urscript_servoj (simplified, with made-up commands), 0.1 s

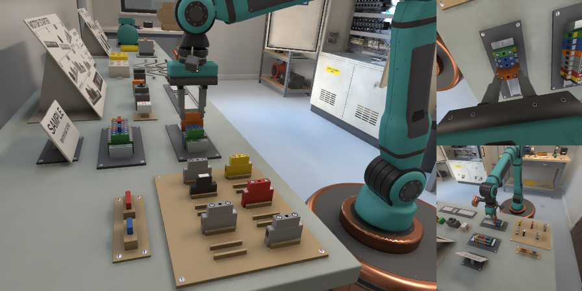R joints 14 8 99 0 73 86, 712 -160 74, 0 0 -100, 99 -17 0, 37. Camera 973 490 312, -42 -80 -42, -90 44 5
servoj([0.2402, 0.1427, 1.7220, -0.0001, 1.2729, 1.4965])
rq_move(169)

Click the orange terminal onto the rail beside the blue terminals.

servoj([0.2392, 0.1506, 1.7537, -0.0005, 1.2322, 1.4978])
rq_move(192)
